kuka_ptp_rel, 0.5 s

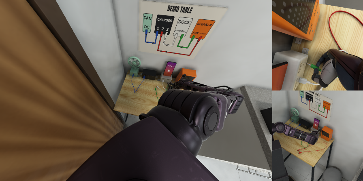R joints -44 53 14 77 -108 26 -36, 238 -557 878, 87 -2 -50, -49 -22 -85, 1, tips 15 27 90, 16 44 92, 5 38 52, -9 36 46, -18 35 42. Torso joints 856. Base. Head -42 60. Camera 98 -49 1560, 37 -33 -87, -67 -74 0

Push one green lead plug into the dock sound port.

PTP_REL {A1 2.45, A2 3.50, A3 -2.21, A4 -5.72, A5 15.32, A6 3.88, A7 -23.31}
GRIP(0.4)
SET_thumb({thumb_x -0.1, thumb_y -0.5, thumb_z 0.9})
